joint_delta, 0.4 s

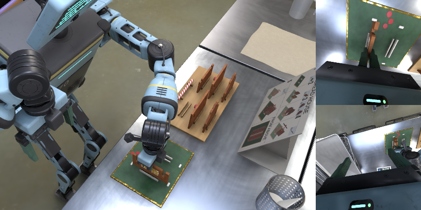R joints 169 55 -102 100 -52 115 -129, 379 -311 428, 1 0 -100, 0 100 0, 110. L joints 117 -5 -98 64 96 -83 68, 529 -77 82, 0 0 -100, 0 100 0, 8. Torso joints 421. Base. Camera 767 -546 1045, -29 57 -77, 85 52 7

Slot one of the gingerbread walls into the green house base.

L489500496498492508499500 B500500500
